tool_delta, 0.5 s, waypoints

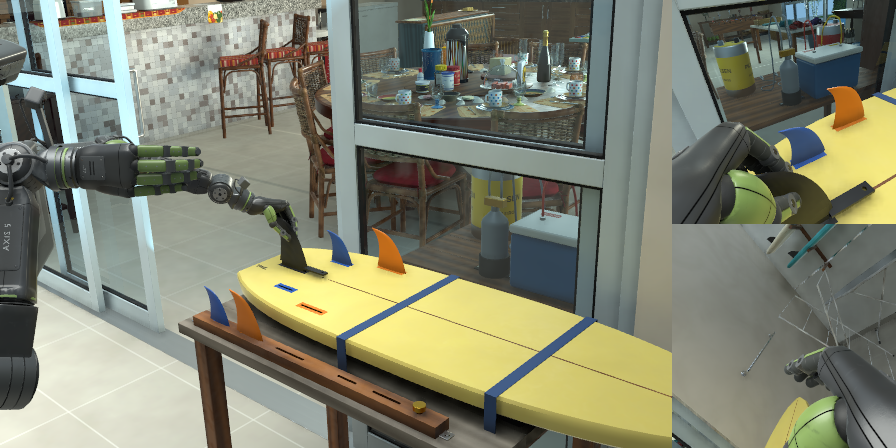R -257 275 1127, 77 13 62, 64 -11 -76, 96, tips 15 -12 123, 21 106 124, 4 106 125, -13 107 122, -28 104 102. L -158 716 1951, 45 84 -32, -78 19 -60, 0, tips 15 -38 124, 21 -55 125, 4 -52 125, -12 -48 122, -28 -51 109. Base. Camera 1630, -2 33 94, 100 5 0

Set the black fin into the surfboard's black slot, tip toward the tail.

R500500500500500500500 L497501506500500500499t501487496i499507497m500503498r500502499l500499500
